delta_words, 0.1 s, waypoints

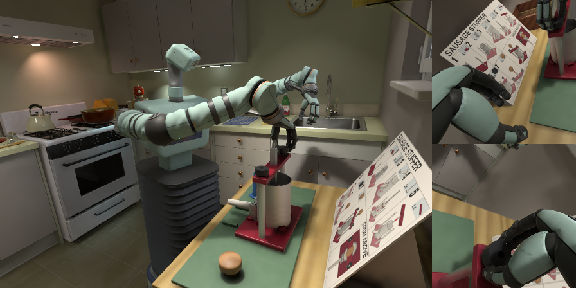R 194 225 685, 0 100 3, 90 -1 43, 27, tips 13 18 104, 17 58 105, 4 57 105. L 342 187 910, -33 94 -9, -27 0 96, 39, tips 13 -13 104, 18 -65 106, 4 -65 105. Base. Camera 448, -2 28 96, 100 6 0

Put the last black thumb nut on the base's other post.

R right 0 cw 4 close 14t501509499i500494499m500497499 L down 1 away 1 open 1t500500500i500499500m500499500 B500500500
